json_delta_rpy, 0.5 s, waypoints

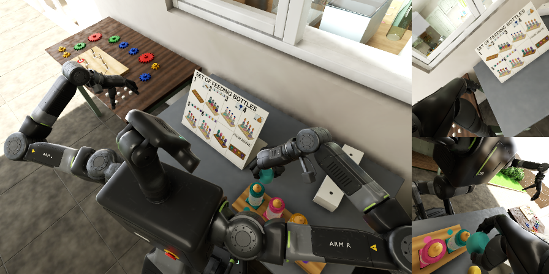R 266 -208 226, 1 0 -100, -35 94 0, 42, tips 15 19 124, 25 75 125, 5 76 125, -10 42 56, -22 42 51. L 329 433 294, 0 -1 -100, -94 34 0, 96, tips 15 12 123, 21 -106 124, 4 -106 125, -13 -107 122, -28 -104 102. Base. Camera -123 -254 974, 49 33 -81, 45 -89 -10

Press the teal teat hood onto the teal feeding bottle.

{"right": {"position": {"x": -28.3, "y": 17.7, "z": -43.0}, "rotation": {"roll": -0.1, "pitch": 1.0, "yaw": 24.5}, "grip": 0.28, "thumb": {"thumb_x": 2.6, "thumb_y": 33.1, "thumb_z": -10.2}, "index": {"index_x": -2.2, "index_y": -17.1, "index_z": -3.8}, "middle": {"middle_x": -0.1, "middle_y": -17.2, "middle_z": -5.2}, "ring": {"ring_x": -0.5, "ring_y": -0.5, "ring_z": 0.1}, "little": {"little_x": 0.7, "little_y": -0.8, "little_z": 0.8}}, "left": {"position": {"x": 0.3, "y": 0.9, "z": -0.4}}, "base": {"forward": 0.1, "left": 0.0, "turn_left": 0.0}}
